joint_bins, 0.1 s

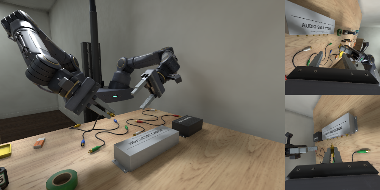R joints 24 56 21 72 20 46 -30, 635 -147 921, 26 74 -63, 12 -67 -74, 11. L joints 21 71 52 70 -22 43 21, 623 -24 949, 13 -80 -59, 10 -58 81, 65. Torso joints 541. Camera 1075 -301 1061, -83 53 -17, 54 84 0

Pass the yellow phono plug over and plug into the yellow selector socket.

119 127 119 131 121 119 133 0 128 128 127 128 128 128 128 150 128
